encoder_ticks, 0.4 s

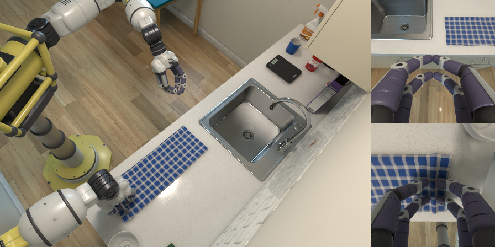R joints 109 41 -110 103 -78 79 -2, 685 -285 933, 1 1 -100, -50 -87 -2, 18, tips 30 -24 233, 29 20 232, -29 19 232, -29 -21 233. L joints 102 66 -94 116 83 -58 113, 767 372 1036, 53 -31 -79, -50 -86 0, 0, tips 30 9 234, 29 -13 234, -29 -11 234, -29 12 234. Torso joints 605. Camera 961 -421 2160, -6 47 -88, 96 28 8
3288,2519,798,3223,1163,2949,2030,18,30,-24,233,29,20,232,-29,19,232,-29,-21,233,3203,2804,975,3363,2994,1390,3329,0,30,9,234,29,-13,234,-29,-11,234,-29,12,234,605

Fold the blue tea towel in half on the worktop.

3287,2519,796,3224,1161,2948,2031,36,30,-28,235,29,32,235,-29,34,236,-29,-34,236,3203,2803,975,3363,2994,1390,3329,0,30,7,233,29,-11,233,-29,-8,233,-29,9,233,605
